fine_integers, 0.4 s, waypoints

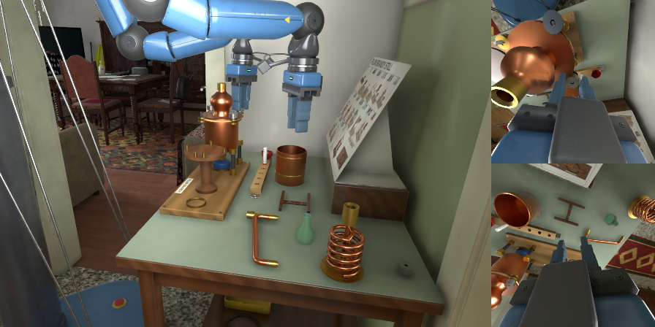R 640 -68 995, 0 -1 -100, 25 -97 1, 30. L 517 193 990, -3 -2 -100, 64 77 -4, 29. Base. Camera 473 -802 1176, 6 93 -35, 100 -6 2
64033,-6789,99504,31092,4026,-74,2986,51710,19299,99032,-10655,-29322,502,2909,0,0,0

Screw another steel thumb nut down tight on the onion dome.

64023,-6793,99512,31092,4026,-70,2986,51661,19289,98988,-4936,-31000,44,2909,-2,-1,-2
